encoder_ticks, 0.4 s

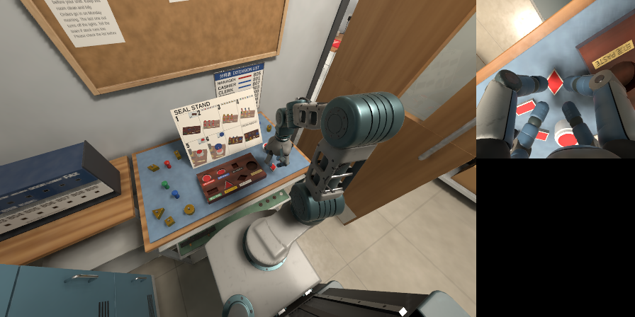R joints 83 -67 2 131 0 47 -28, 350 -236 72, 0 1 -100, 97 23 0, 36, tips 0 -28 157, 28 0 158, 0 27 157, -27 0 157. Torso joints 530. Base. Head -26 52. Camera 7 130 695, 55 -27 -79, -44 -90 0
2987,1282,2070,3538,2043,2587,1725,36,0,-28,157,28,0,158,0,27,157,-27,0,157,530,0,0,2048,1752,2642

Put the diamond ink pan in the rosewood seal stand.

2987,1281,2068,3539,2049,2585,1722,37,0,-28,157,28,0,157,0,27,157,-28,0,157,530,0,0,2048,1753,2642
